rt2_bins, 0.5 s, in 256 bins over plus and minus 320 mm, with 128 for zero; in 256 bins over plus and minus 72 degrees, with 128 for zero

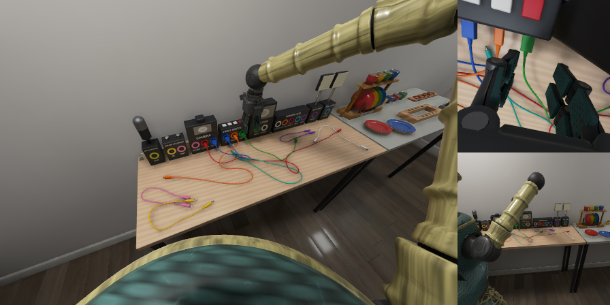R 746 -50 969, 1 1 -100, 39 -92 0, 48. Base. Head 5 46. Camera 131 6 1415, 70 6 -72, 8 -100 0

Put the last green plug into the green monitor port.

0 133 85 135 131 122 96 128 128 128 128 128 128
